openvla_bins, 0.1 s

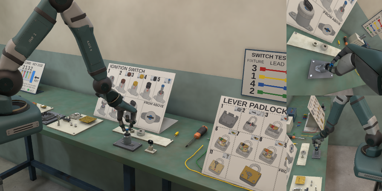R -70 141 1359, -2 96 28, 90 -10 41, 4, tips 15 33 124, 16 59 125, 7 45 63. Camera 650, -1 -95 -32

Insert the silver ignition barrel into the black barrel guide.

128 130 129 128 127 127 0 128 128 128 128 128 128 128 128 128
